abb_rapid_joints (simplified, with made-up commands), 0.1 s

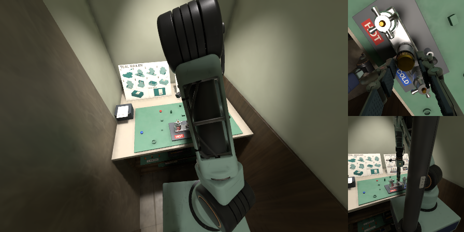R joints -30 31 -38 114 26 44 75, 472 -7 140, 0 0 -100, 99 -14 0, 40. Torso joints 399. Base. Camera -2 129 712, 66 -5 -75, -8 -100 0
MoveAbsJ [-29.8,30.8,-37.5,113.6,26.4,44.1,74.9], v10, fine, tool0;
g_MoveTo 40.2;
Set_torso [398.7];
Set_base [0.0,0.0,0.0];

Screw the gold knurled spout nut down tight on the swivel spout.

MoveAbsJ [-24.3,28.9,-30.5,113.7,21.2,42.7,51.7], v300, fine, tool0;
